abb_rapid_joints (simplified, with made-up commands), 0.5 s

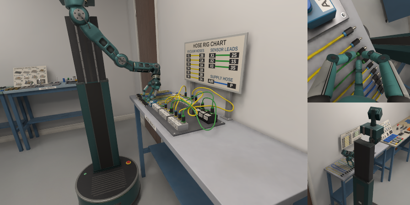R joints -93 33 48 -33 -94 -126, 115 368 910, 1 -56 -83, -86 -42 28, 18, tips 0 -17 152, 15 9 152, -15 9 153. Torso joints 828. Base. Camera 1209 68 1230, -91 29 -30, 32 94 -6
MoveAbsJ [-93.3,32.8,48.5,-33.3,-93.7,-126.3], v10, fine, tool0;
g_MoveTo 18.1;
Set_thumb [0.0,-17.4,152.5];
Set_index [15.0,8.7,152.5];
Set_middle [-15.0,8.6,152.6];
Set_torso [827.8];
Set_base [0.0,0.0,0.0];

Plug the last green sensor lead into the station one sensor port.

MoveAbsJ [-93.4,34.0,41.1,-33.1,-88.3,-122.8], v60, fine, tool0;
g_MoveTo 11.7;
Set_thumb [0.0,-12.6,152.9];
Set_index [15.0,9.1,152.5];
Set_middle [-10.3,5.7,152.7];
Set_base [-0.2,0.0,0.0];
